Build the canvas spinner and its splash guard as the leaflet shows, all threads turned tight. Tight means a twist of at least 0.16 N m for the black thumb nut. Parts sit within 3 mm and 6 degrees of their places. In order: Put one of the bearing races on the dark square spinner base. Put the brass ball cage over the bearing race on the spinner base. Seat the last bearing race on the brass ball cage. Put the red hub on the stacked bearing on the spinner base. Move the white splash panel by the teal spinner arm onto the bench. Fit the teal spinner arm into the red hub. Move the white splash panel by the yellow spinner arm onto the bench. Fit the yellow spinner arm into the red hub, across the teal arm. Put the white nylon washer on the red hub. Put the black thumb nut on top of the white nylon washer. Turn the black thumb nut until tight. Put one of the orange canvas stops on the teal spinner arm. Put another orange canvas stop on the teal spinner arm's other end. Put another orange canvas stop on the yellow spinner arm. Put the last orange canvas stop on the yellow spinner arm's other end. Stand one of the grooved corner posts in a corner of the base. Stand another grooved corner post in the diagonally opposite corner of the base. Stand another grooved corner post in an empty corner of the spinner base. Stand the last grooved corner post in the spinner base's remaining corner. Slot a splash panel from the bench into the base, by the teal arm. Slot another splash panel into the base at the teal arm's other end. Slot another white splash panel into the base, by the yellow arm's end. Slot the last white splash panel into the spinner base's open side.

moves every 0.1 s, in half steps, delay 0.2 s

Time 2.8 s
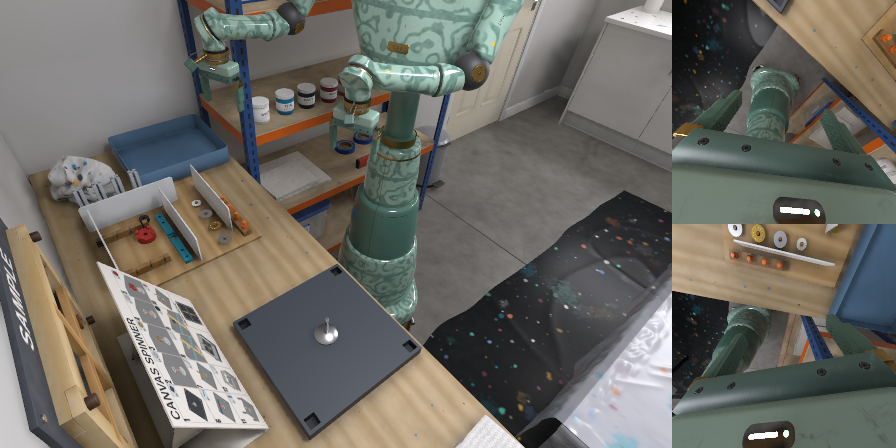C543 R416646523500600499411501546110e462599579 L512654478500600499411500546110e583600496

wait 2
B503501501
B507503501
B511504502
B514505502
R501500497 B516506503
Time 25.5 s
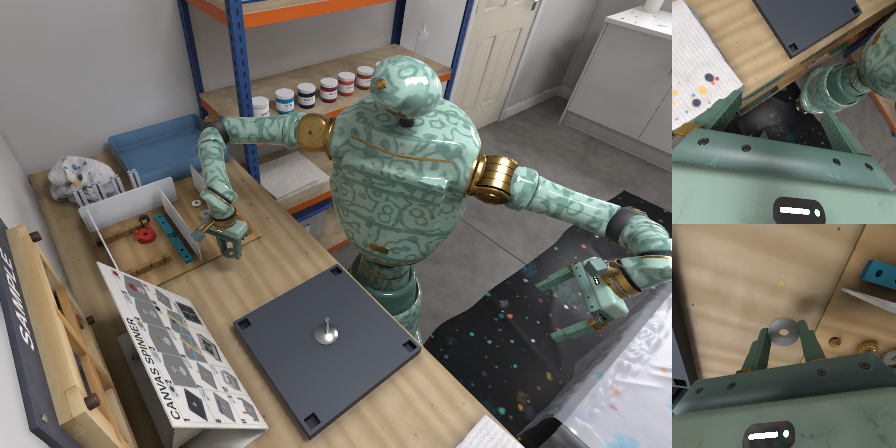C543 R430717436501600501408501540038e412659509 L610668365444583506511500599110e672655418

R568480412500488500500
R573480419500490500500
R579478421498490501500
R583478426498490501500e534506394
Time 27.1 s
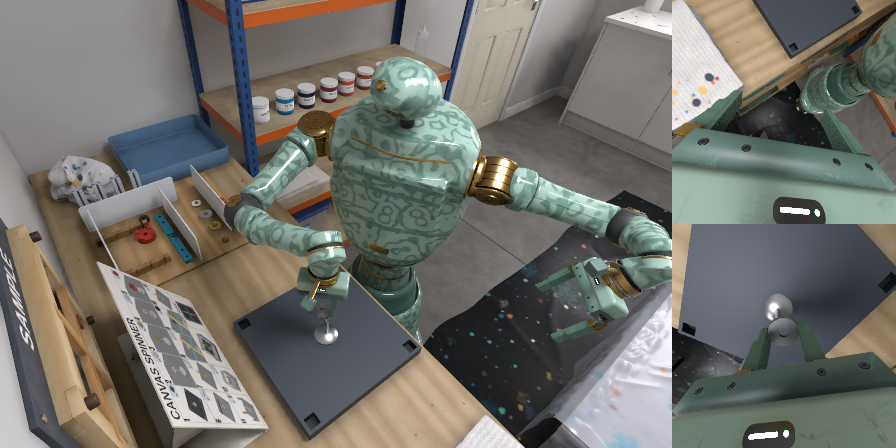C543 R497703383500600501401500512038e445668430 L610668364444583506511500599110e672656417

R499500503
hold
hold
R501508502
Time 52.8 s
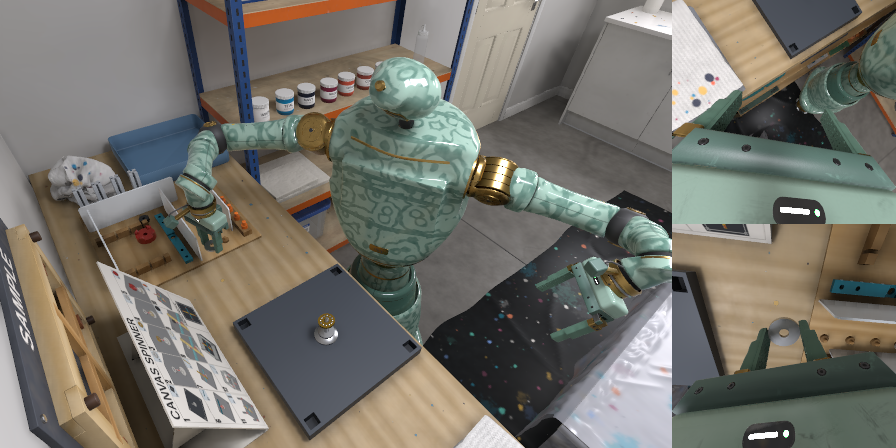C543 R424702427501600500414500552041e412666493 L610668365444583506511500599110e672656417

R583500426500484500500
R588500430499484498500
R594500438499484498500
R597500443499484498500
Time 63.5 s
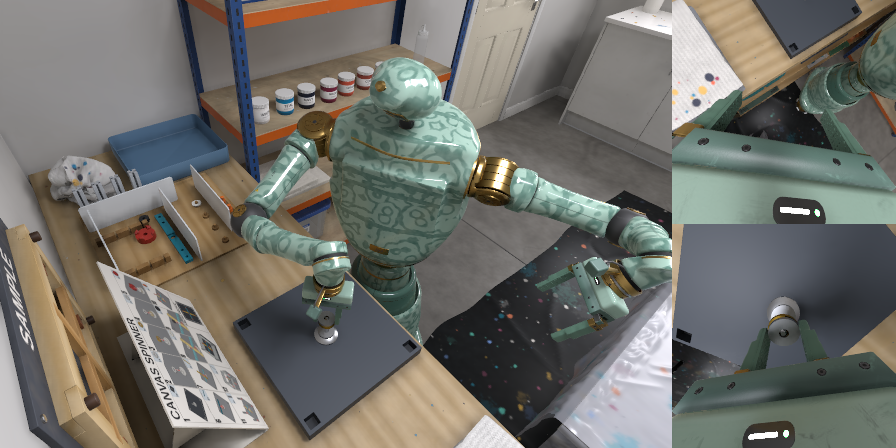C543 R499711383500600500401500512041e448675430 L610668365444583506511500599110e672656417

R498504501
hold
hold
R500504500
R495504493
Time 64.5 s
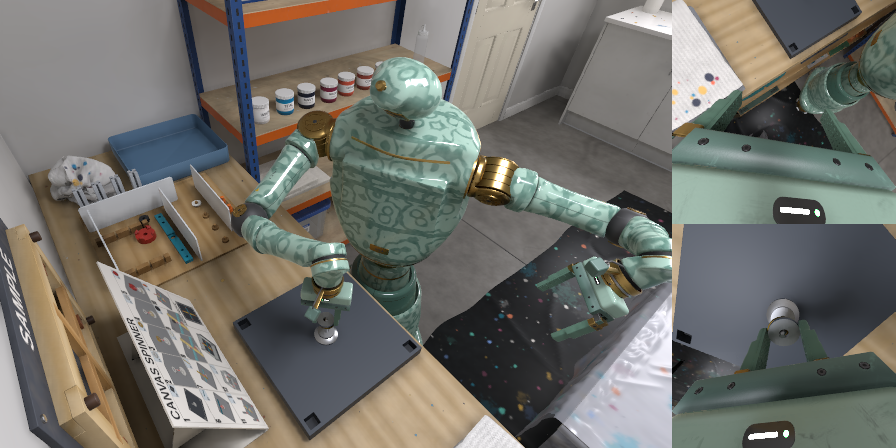C543 R498711382500600500401500512041e448676430 L610668365444583506511500599110e672656417

R499500498500500500500
hold
hold
R498500501
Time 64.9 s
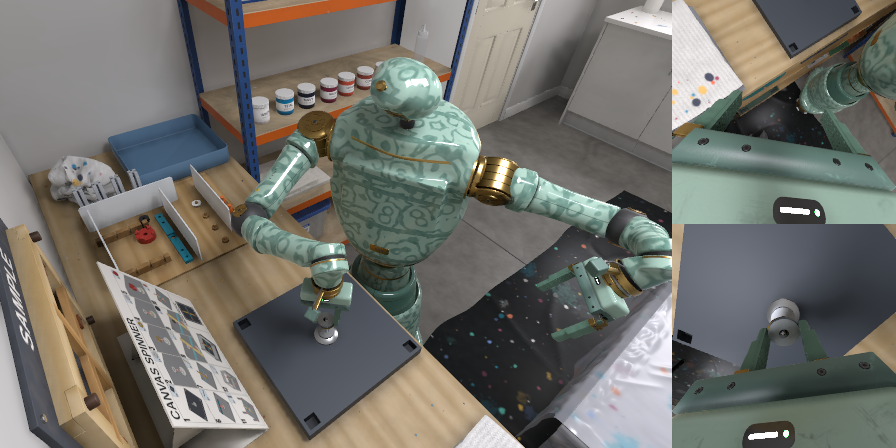C543 R498711382500600500401500512041e448676430 L610668365444583506511500599110e672656417

hold
R498498501
R498494501
R498492501
hold
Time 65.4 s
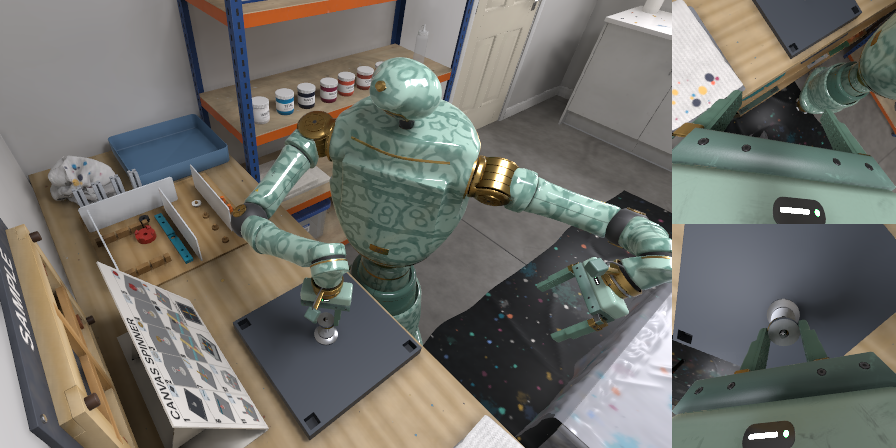C543 R498711382500600500401500512041e448675430 L610668364444583506511500599110e672656417

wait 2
R500500500
R501504502
R502506503
R502506503
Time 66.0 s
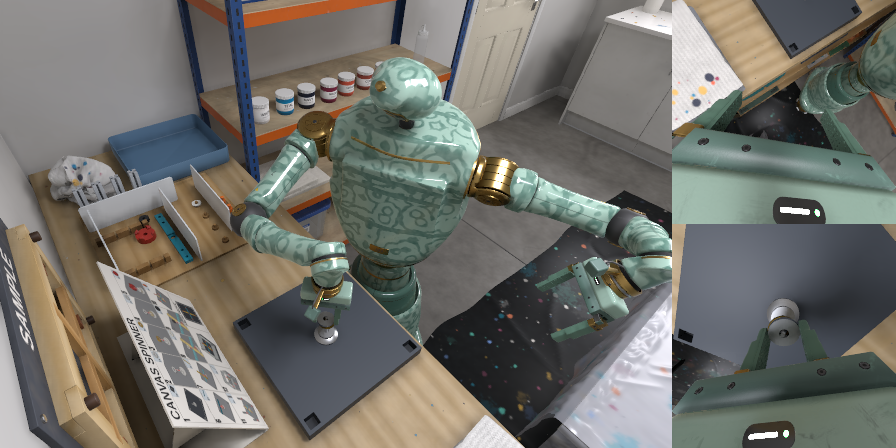C543 R498710382500600500401500512041e448675430 L610668365444583506511500599110e672656417

hold
hold
R498502501500500500515
R498500501
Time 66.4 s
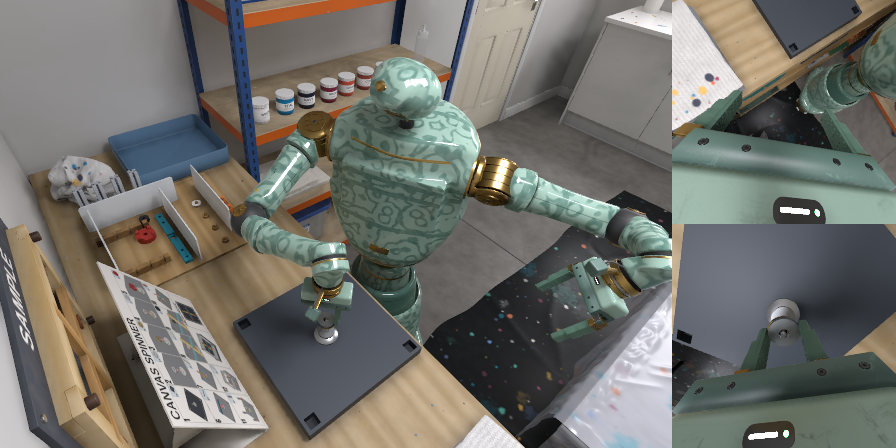C543 R498711382500600500401500512041e448675430 L610668365444583506511500599110e672656417

R498496501
R500490500
R501486502
R504484502
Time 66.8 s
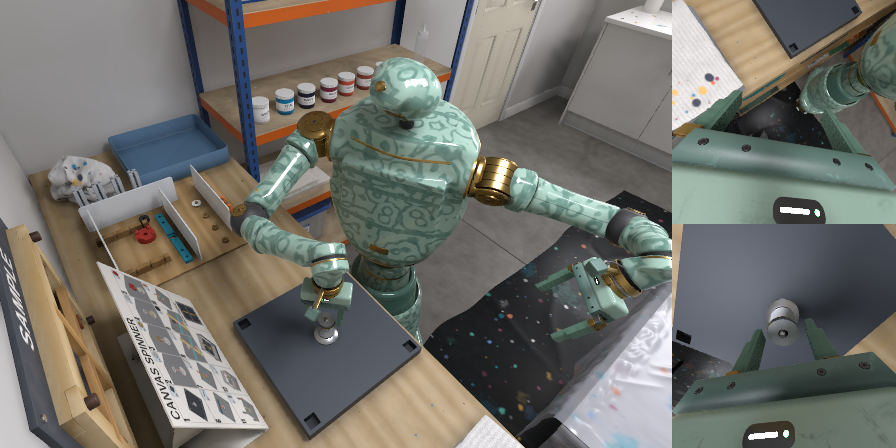C543 R498711382500600500401500512056e447675430 L610668364444583506511500599110e672656417

hold
hold
hold
R498498501500500500462
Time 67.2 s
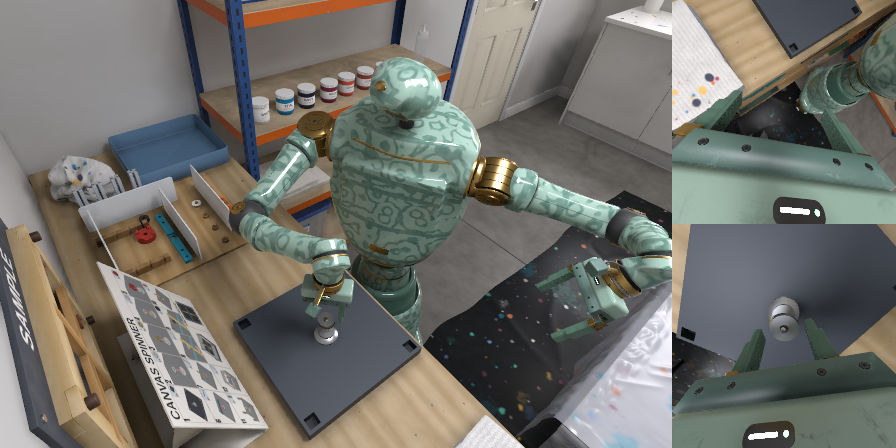C543 R499708382500600500401500512056e447673430 L610668365444583506511500599110e672656417

hold
hold
hold
R500502500
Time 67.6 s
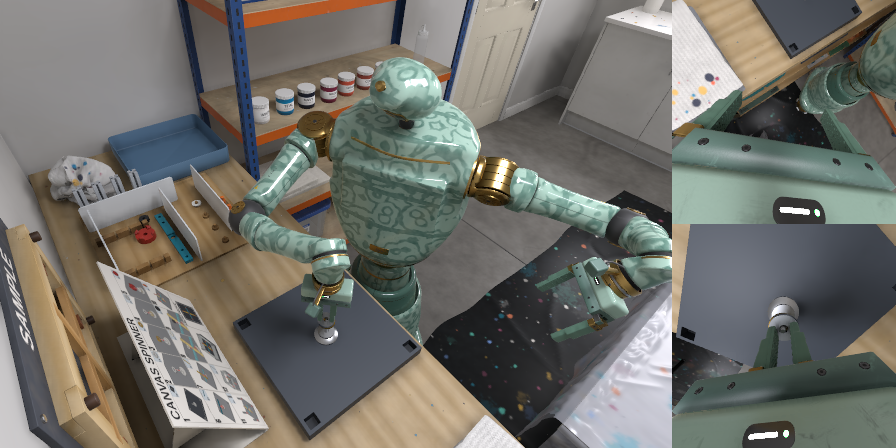C543 R498708382500600500401500512018e447673430 L610668365444583506511500599110e672656417

R501508502
R501512502
R501516502
R501522502
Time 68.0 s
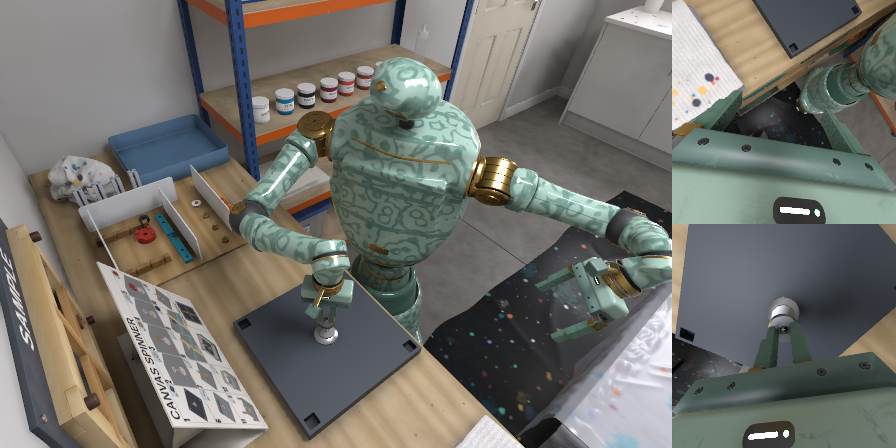C543 R499709382500600500401500512018e447673430 L610668365444583506511500599110e672656417

R501526502e507528507
R501534502
R501540502
R498544501
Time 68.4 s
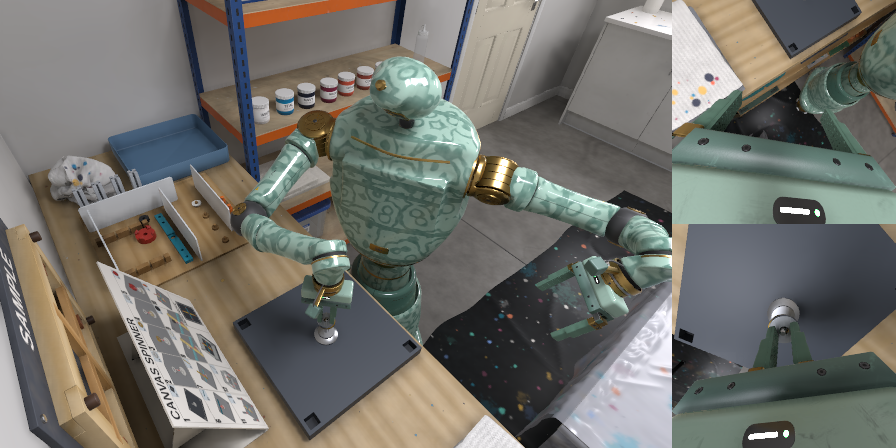C543 R499710382500600499401500512018e448675430 L610668365444583506511500599110e672656417

R498540501
R498540501
R498540501
R498540501
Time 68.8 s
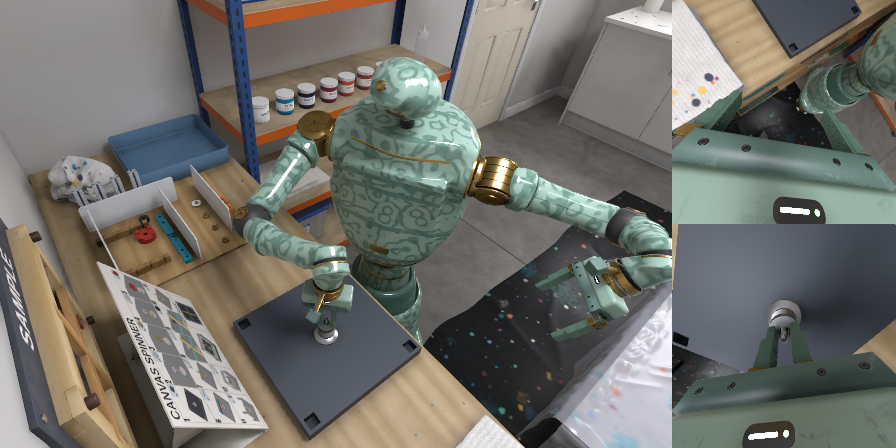C543 R499714382500600499401500512018e449678431 L610668365444583506511500599110e672656417

R498538501
R498538501
R498540501
R498538501
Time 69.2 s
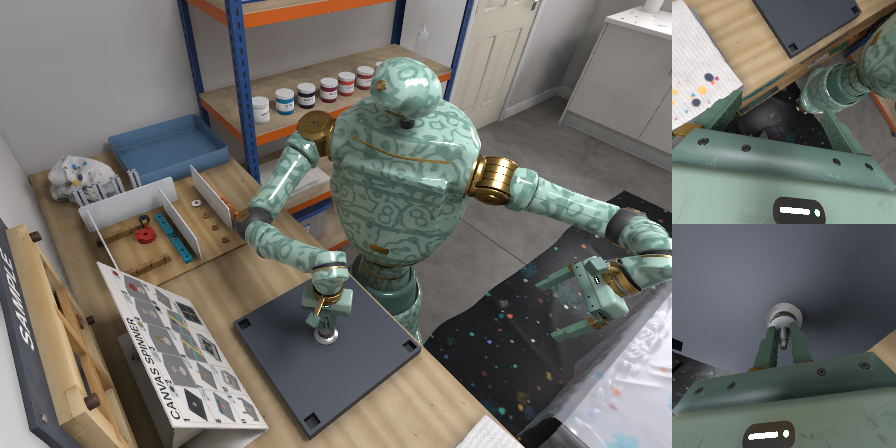C543 R499718382500600499401500512018e449681432 L610668365444583506511500599110e672656417

R498536501
hold
hold
R498520501e506516505
R498506501e502506503
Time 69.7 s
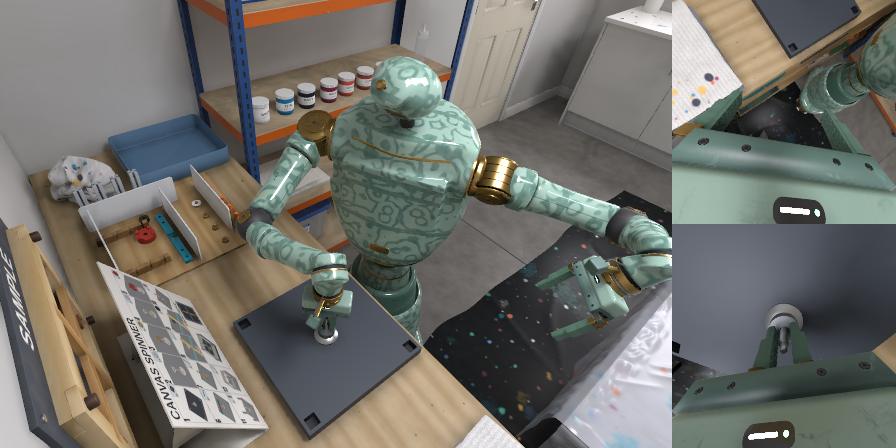C543 R499719382500600499401500512018e450682433 L611668365444583506511500599110e672656417

R498500501e501502502
R498498501
hold
R500498500
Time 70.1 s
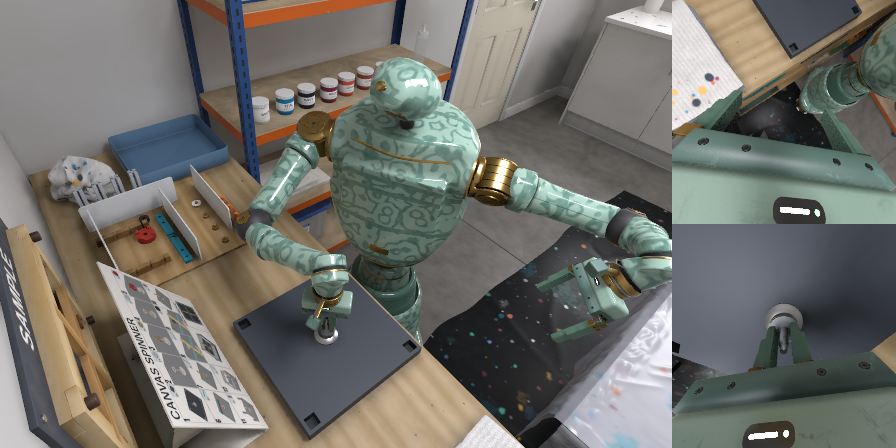C543 R499719382500600500401500512018e450682433 L610668364444583506511500599110e672656417

hold
hold
R500488500500500500540
R501476502500500500540
R501460502500500500538
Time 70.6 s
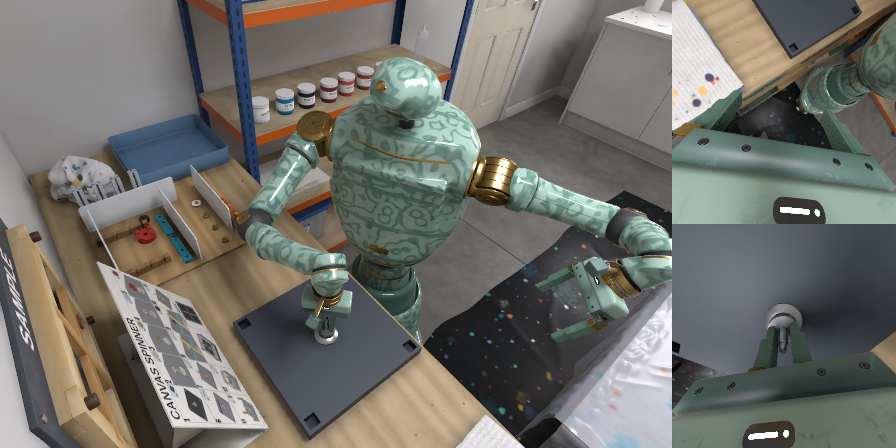C543 R499718382500600500401500512038e450681432 L610668365444583506511500599110e672656417

R497448502
R479440512500496500500
R456444525500492500500e456460513
R431466540500488500500e441482538
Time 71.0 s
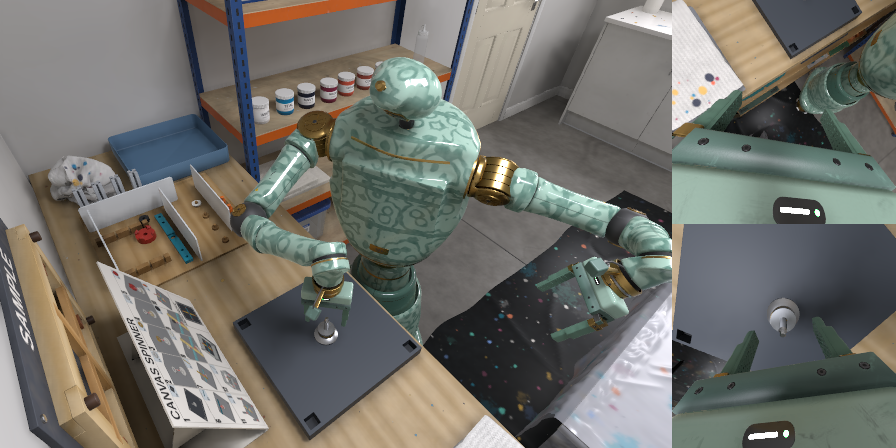C543 R498709383500600500401500512076e448675430 L610668364444583506511500599110e672656417

R411488551501484502500e430496560
R403498557503484501500e422490573
R401500558503484501500
R401500558501482502500
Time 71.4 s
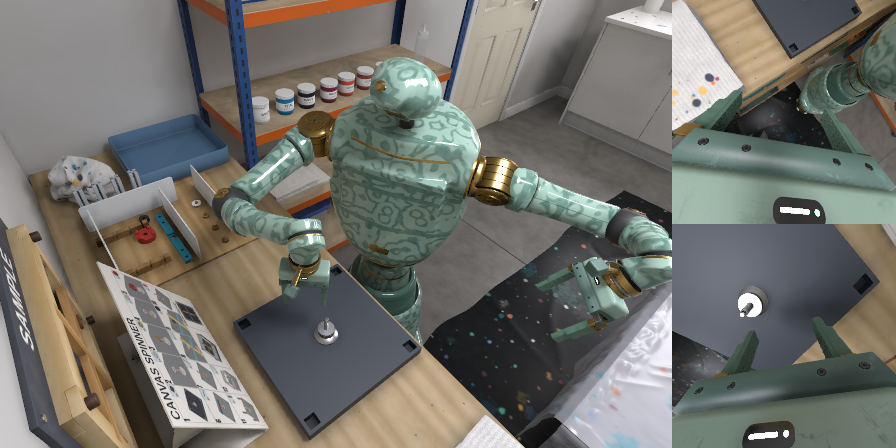C543 R480703393500600499400500501076e431669442 L610668365444583506511500599110e672656417

R401500558501482502500
R401500558503484501500e454506592
R401500558503484501500e461508595
R401500558501482502500e466502596
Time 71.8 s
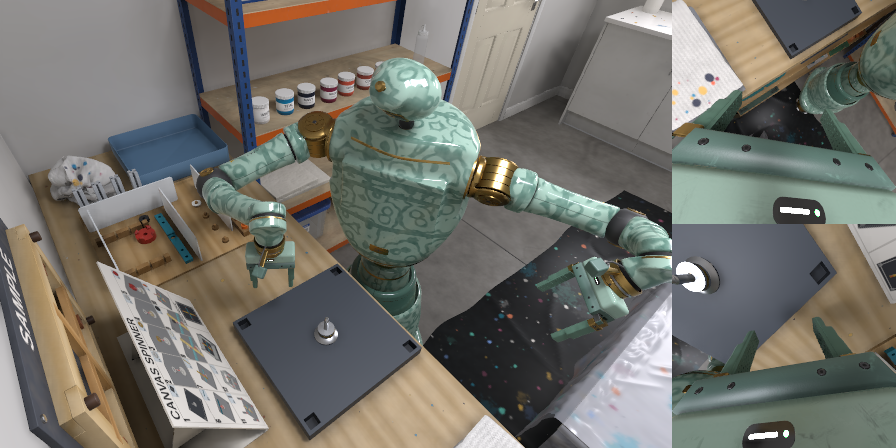C543 R462703404500600499401500490076e421669456 L610668365444582506511500599110e672656417

R401500558501482502500e474498596
R401500558501482502500e480494594
R401500558501484502500e485490591
R401500558501484502500e489486587
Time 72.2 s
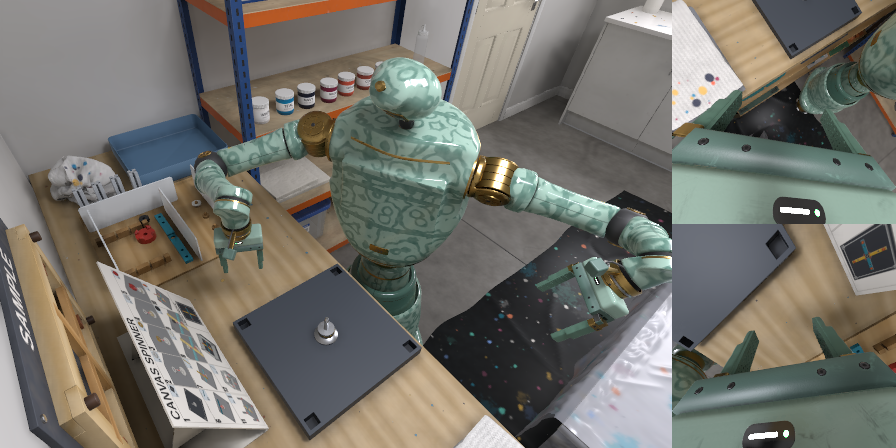C543 R441702416500600499403500477076e414670477 L610668365444582506511500599110e672656417

R400498556501484502500
R403498557501484502500
R404498558501482502500
R403500557503482501500
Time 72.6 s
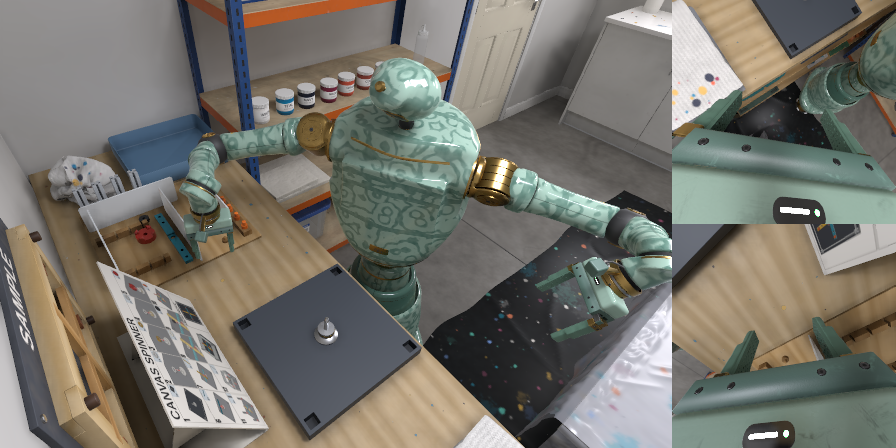C543 R420702428500600499406500465076e412666496 L610668365444583506511500599110e672656417

R403500557502482499500
R405500556500484500500
R405498556499484503500
R405498556501482502500
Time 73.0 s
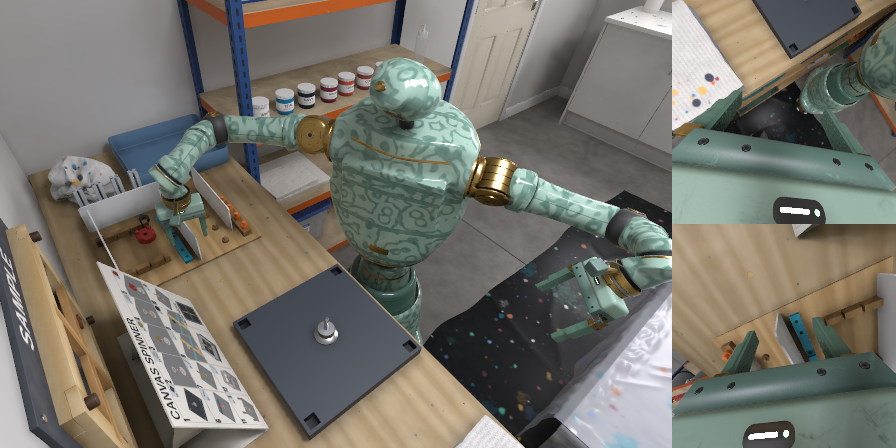C543 R400702440501600500411501454076e412657510 L610668365444583506511500599110e672656417

R405500556500482500500
R406510554500482500500
R411520554501484502500
R419540548501486502500
